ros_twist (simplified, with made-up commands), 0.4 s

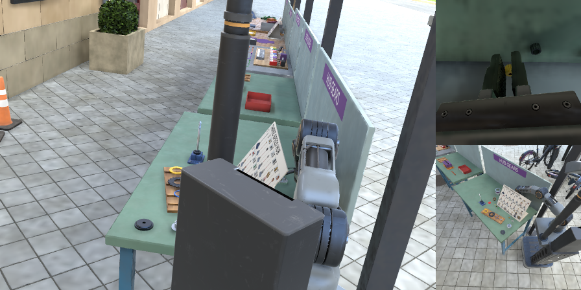R 571 349 905, 18 -14 -97, 57 82 -1, 12. Base. Camera -630 -392 1617, 66 66 -37, 73 -67 11

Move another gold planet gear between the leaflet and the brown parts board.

twist: {linear: {x: 0.002, y: 0.033, z: 0.067}, angular: {x: 0.00, y: 0.00, z: 0.60}}
gripper: {position: 0.008}
cmd_vel: {linear: {x: 0.000, y: 0.000}, angular: {z: 0.000}}
